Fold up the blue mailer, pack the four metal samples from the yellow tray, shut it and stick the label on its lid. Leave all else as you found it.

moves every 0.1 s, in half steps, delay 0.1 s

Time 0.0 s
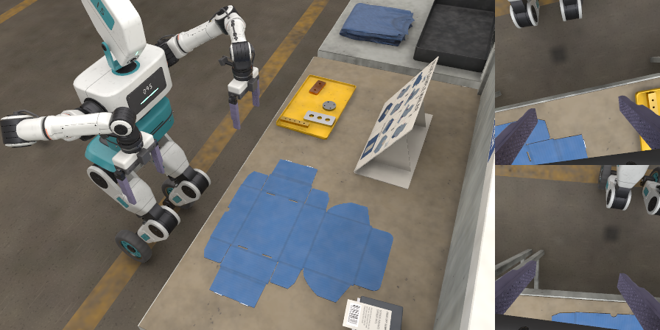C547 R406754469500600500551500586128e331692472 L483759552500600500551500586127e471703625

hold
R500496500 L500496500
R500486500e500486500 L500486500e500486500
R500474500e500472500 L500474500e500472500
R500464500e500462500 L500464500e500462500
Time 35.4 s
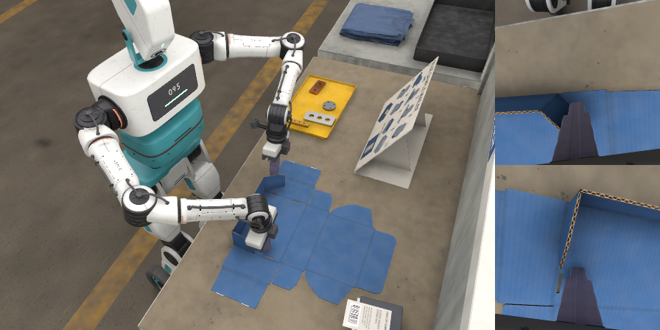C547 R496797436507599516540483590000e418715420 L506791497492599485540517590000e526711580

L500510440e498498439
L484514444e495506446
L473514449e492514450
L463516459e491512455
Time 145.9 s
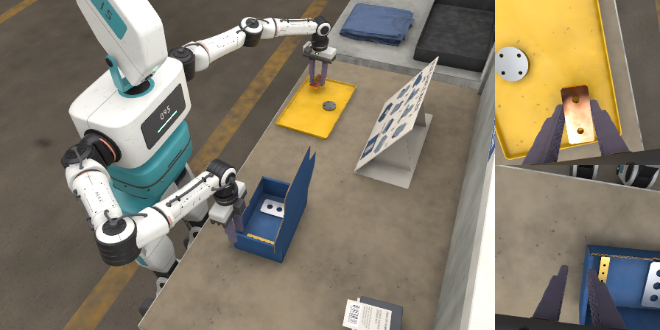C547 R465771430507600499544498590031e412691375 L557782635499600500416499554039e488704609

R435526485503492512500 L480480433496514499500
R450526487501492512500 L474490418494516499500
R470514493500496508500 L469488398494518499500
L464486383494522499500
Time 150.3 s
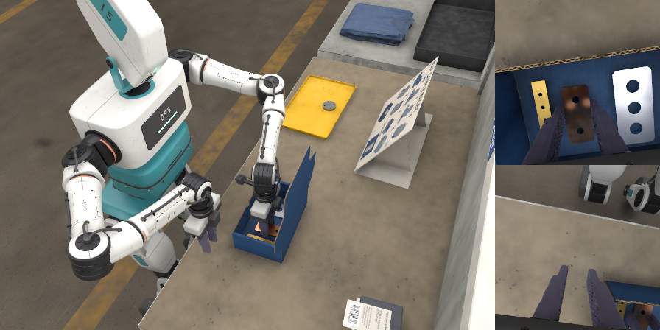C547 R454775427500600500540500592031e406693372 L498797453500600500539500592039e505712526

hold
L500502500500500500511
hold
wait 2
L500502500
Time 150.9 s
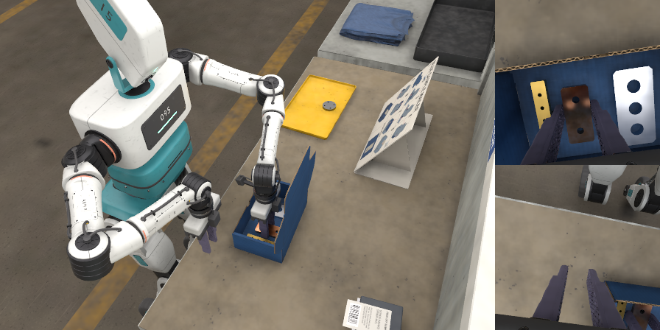C547 R454775427500600500540500592031e406693372 L497797453500600500539500592050e505712526

hold
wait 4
L500494500
L500484500
L500464500
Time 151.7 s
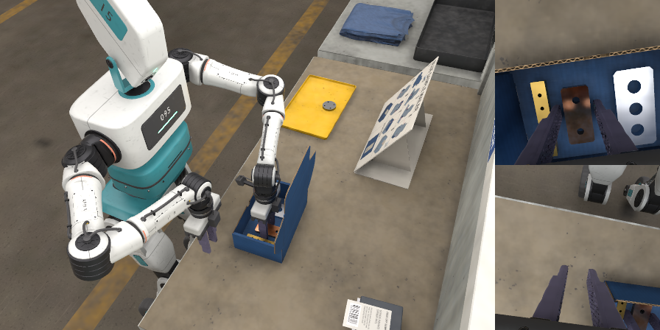C547 R454775427500600500540500592031e406693372 L497796453500600500539500592050e505711526

L500440500
L500422500e505456505
L500414500e505448505
L512424524500502500500
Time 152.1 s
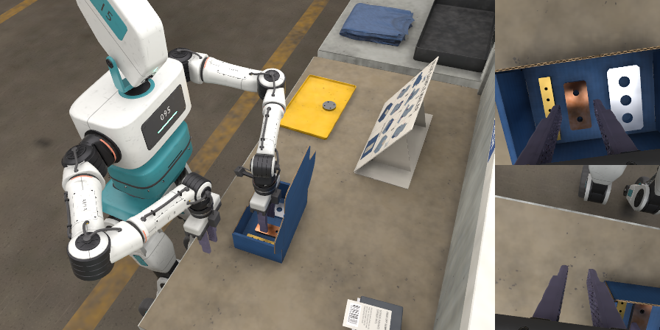C547 R454775427500600500540500592031e406693372 L497782453500600500539500592050e507702527

L533448570500506500500
L549466601498508500500
L552478615498508500500
L551484617500508498500e506486618
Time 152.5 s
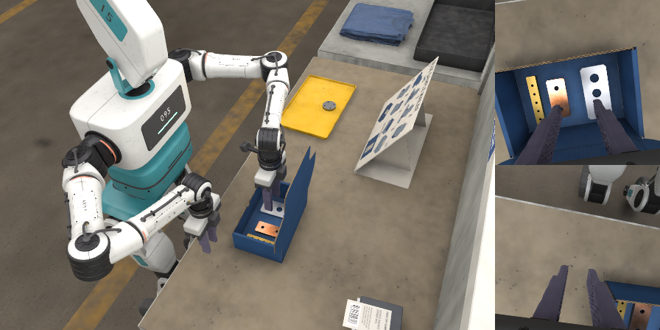C547 R454775427500600500540500592031e405694372 L507771473501600498544501590050e511699549

L547490620501506498500
L546496623502506500500
L546502623500506502500
L545504621500504500500
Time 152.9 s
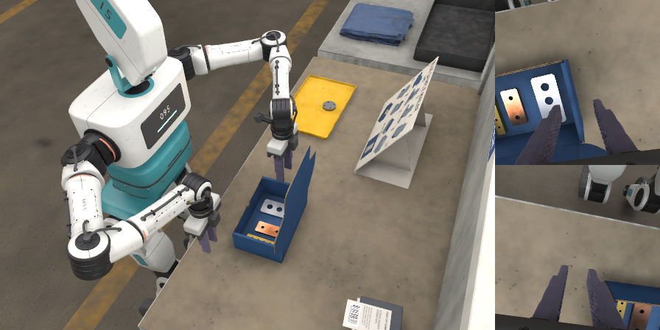C547 R454775427500600500540500592031e406693372 L516769496502600498548501588050e508698576

L544508621502504500500e460500598
L544512621
L545514621502502500500
L547516620
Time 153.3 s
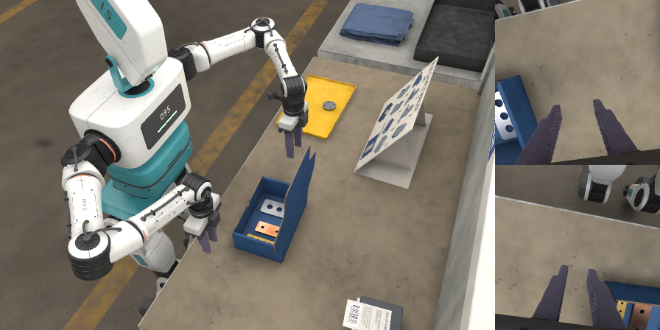C547 R454775427500600500540500592031e406693372 L526771523502600497550501586050e498699597

L549516620
L551518619
L551518619502500501500
L553516617
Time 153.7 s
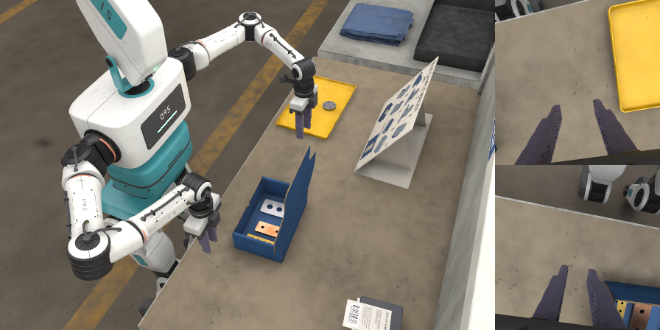C547 R454775427500600500540500592031e406693372 L537775549502600497551501586050e487701609

L557516616502498500500
L559514615e487498513
L561514615504498499500e499496504
L564512612e510498491
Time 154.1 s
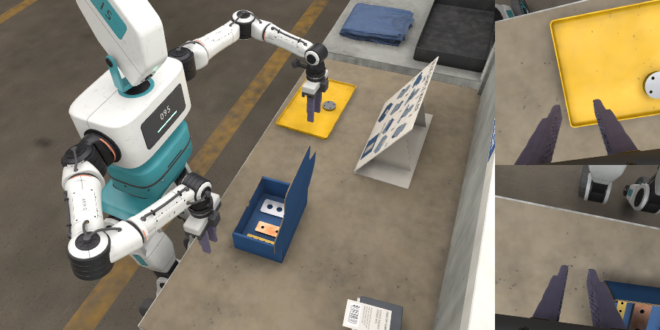C547 R454775427500600500540500592031e406693372 L550778575501600498550502587050e484701612

L565512610502498500500
L564510602502498500500
L558508587504498499500
L541504558
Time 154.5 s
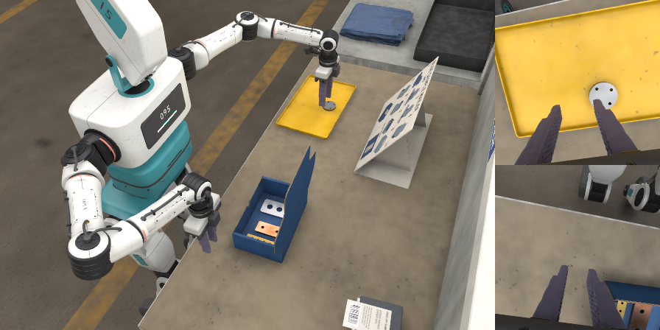C547 R454775427500600500540500592031e406693372 L563781599500600499549501587050e491703606

L518500524
hold
hold
hold
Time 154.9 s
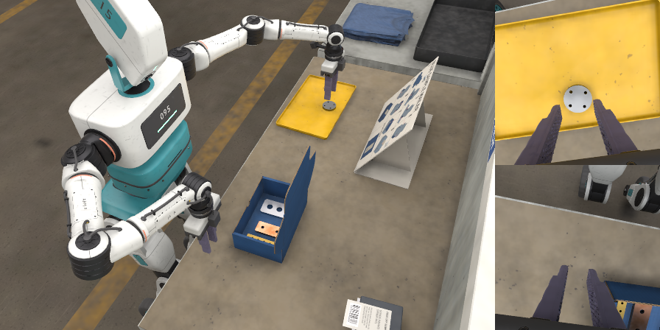C547 R454775427500600500540500592031e406693372 L567781604500600500548500588050e492703604

hold
L502528500500498500527
L502554500
L501560498500498500500
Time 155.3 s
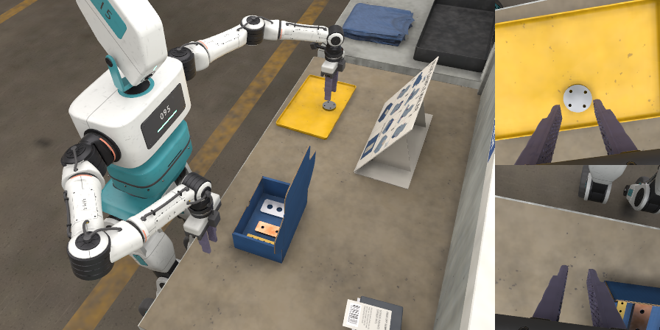C547 R454775427500600500540500592031e406693372 L567785604500600500547500588050e493705603

L502552500500498500500
L500540500
L500528500
L500514500
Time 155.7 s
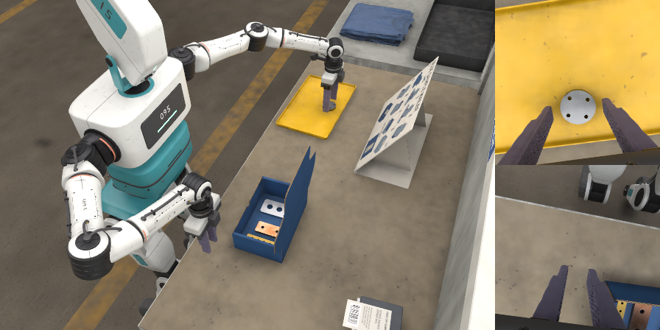C547 R454775427500600500540500592031e406693372 L567795604500600500547500588077e495709601

L500504500
hold
L500500500
L500500500500500500460
L500500500500500500460
L500500500500500500460
hold
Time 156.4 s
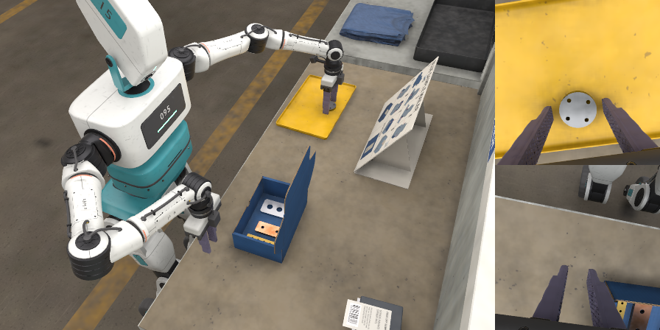C547 R454775427500600500540500592031e406693372 L567796604500600500547500588077e495709601

hold
L500500500500500500460
L500500500500500500490
L500500500500500500490
L500500500500500500490
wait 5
L500494500
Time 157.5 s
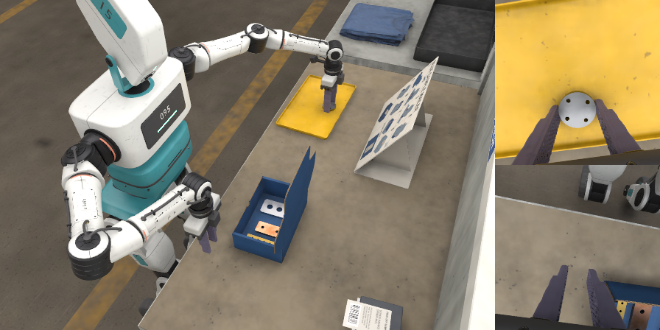C547 R454775427500600500540500592031e406693372 L567796604500600500547500588054e495709601

L500486500
L502468500
L500452498e495476512
L500436500e495470512
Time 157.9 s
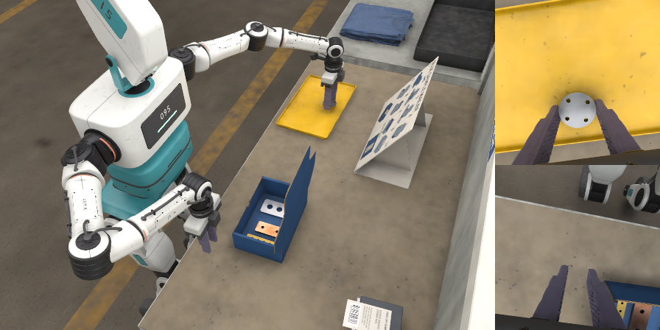C547 R454775427500600500540500592031e406693372 L567790604500600500547500588054e494706602

L496430493
L483446455500498498500
L468466417499496496500
L461472396499496496500
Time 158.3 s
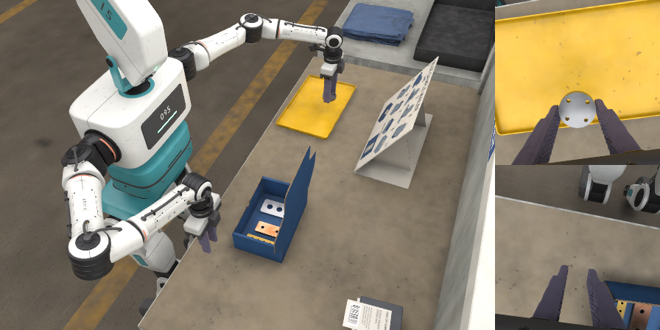C547 R454775427500600500540500592031e406693372 L564779595502600500545499589054e489702608

L457470389497496497500
L454472386497496497500
L454472386497496497500
L452472386498496499500e509490487
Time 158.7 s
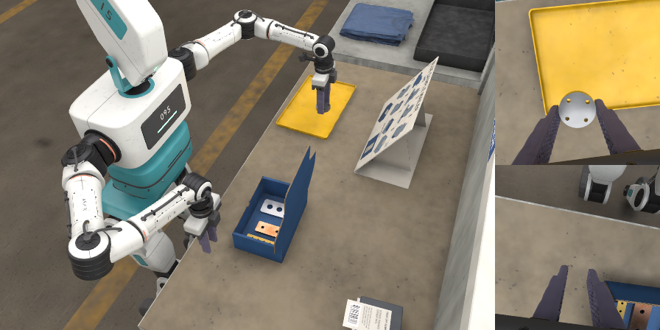C547 R454775427500600500540500592031e406693372 L554773570506600500542497590054e486701610

L452472386498496499500e520486479
L450474387e526488473
L450478387500498500500e533492465
L450480387e539492456
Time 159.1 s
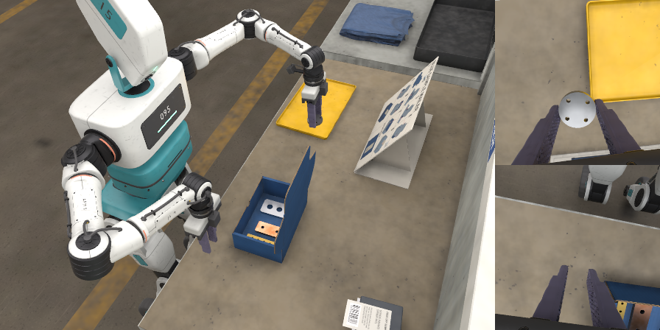C547 R454775427500600500540500592031e406693372 L543767545508600500540497592054e492698605

L448482387498498500500e541488447
L448484387
L448488387499498502500
L448494387499500504500
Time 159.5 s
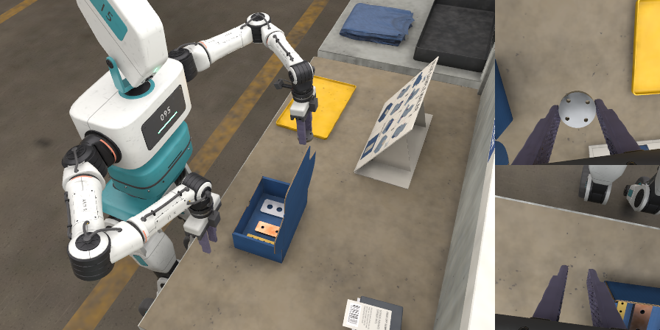C547 R454775427500600500540500592031e406693372 L531764521507600500539497592054e501696591

L448498387499500504500
L446504387499500504500e535492407
L448508387499500504500
L450514387499500504500
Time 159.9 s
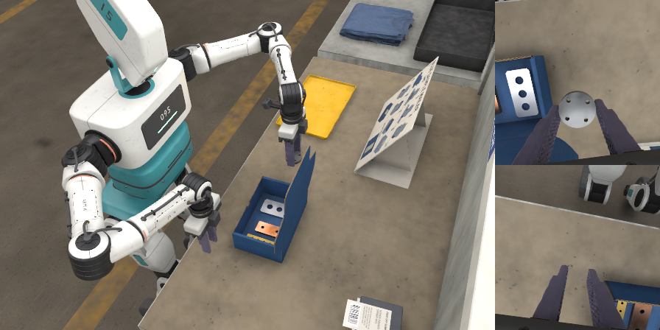C547 R454775427500600500540500592031e406693372 L520765496504600500539498592054e509695570

L449520389498502507500
L456522402
L464522420499500502500e500506424
L479514454499500502500
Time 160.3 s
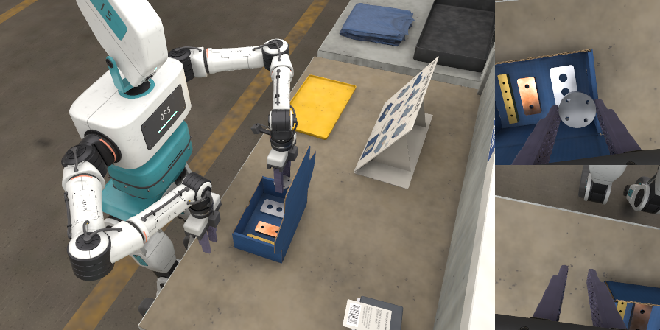C547 R454775427500600500540500592031e406693372 L510770474500600500539499592054e511697549

L494502483
hold
hold
L500526502
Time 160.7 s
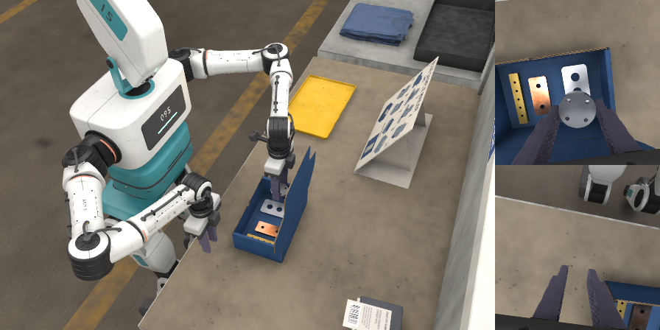C547 R454775427500600500540500592031e406694372 L509770472500600499539501592054e511697547

L499556504
L497574505
L499576502
L499566502
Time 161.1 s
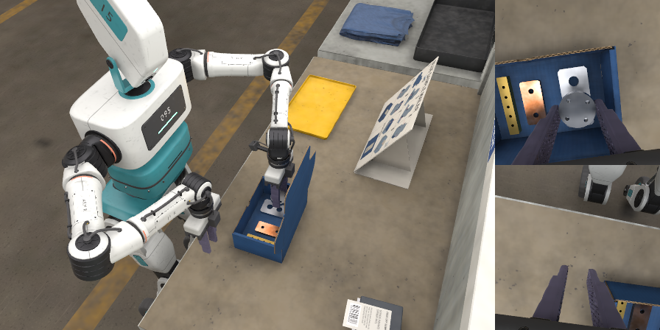C547 R454775427500600500540500592031e406694372 L508785473500600500539500592054e511705547

L498550500
L498536500e499512494
L500526500
L500512500
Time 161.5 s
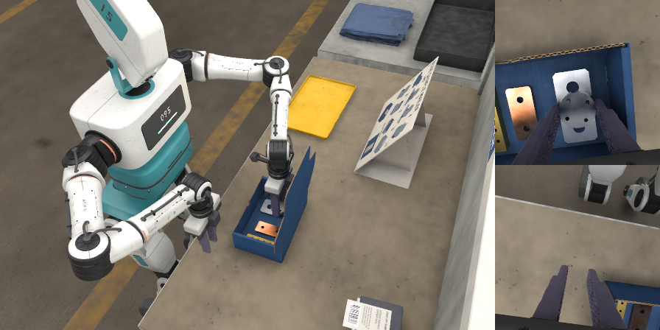C547 R454775427500600500540500592031e405694372 L508794473500600500539500592054e510709546

L500502502502502500500
hold
L500502502500500500500
R503498497500496498500 L500502500500500500511
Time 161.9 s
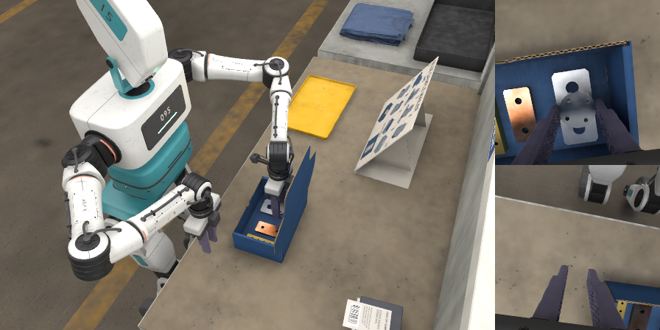C547 R454775427500600500540500592031e406694372 L508794473500600500540500592054e510709546

R520488481498476492500
R540476462496454484500
R557466445497438478500
R564462439498428476500
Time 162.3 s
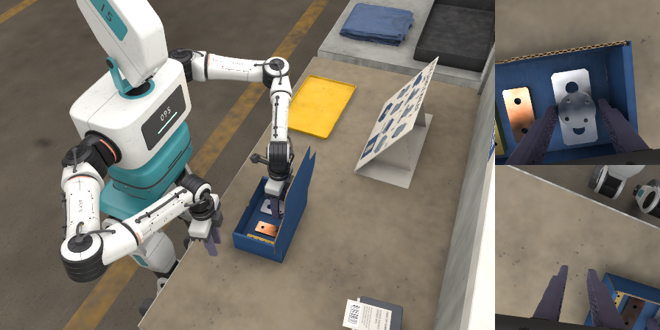C547 R462770420510599500510499599031e399693370 L508795473500600500540500592065e510709546

R567460437502424473500
R565462437504426474500 L500498500
R558466443507434478500e468504495 L500488500
R548472453508444482500 L500476500
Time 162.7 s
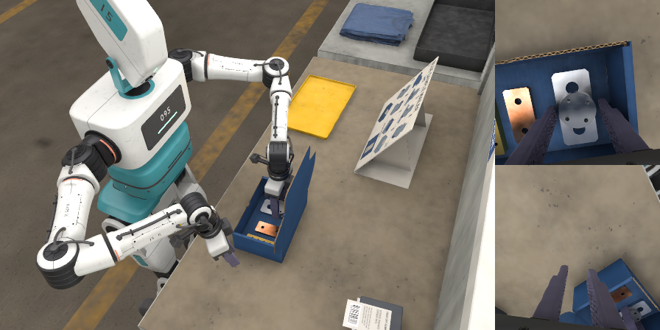C547 R476762406525596514457498590031e390695368 L508793473500600500540500592065e510709546

R528482473503468487500 L500452500
L500430500
R500500500498498499500 L500416500
L499414504500494500500e500450510
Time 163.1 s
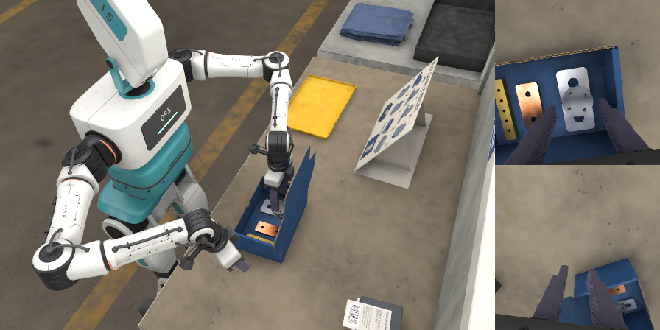C547 R480760403528594519444500583031e389695368 L508779473500600500540500592065e511703547

L497422521500470500500
L493430541500446502500
L491434549500432502500
L490434552502428500500
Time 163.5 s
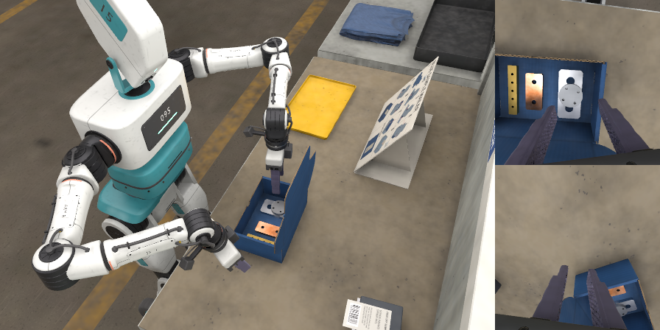C547 R480760403528594519444500583031e389695368 L507761482500600500499500600065e511694556

L490432552502430500500
L491432549500430502500e489462548
L492440545500438502500
L492454537500450502500
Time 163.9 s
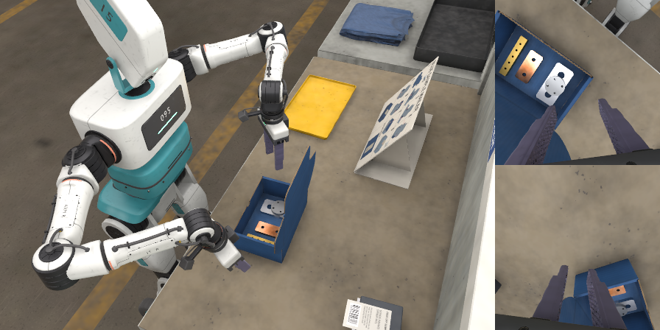C547 R480760403528594519444500583031e389695368 L505747492501600500452501587065e509686566

L495474522502472501500
L499492506502490500500
R500500500
hold
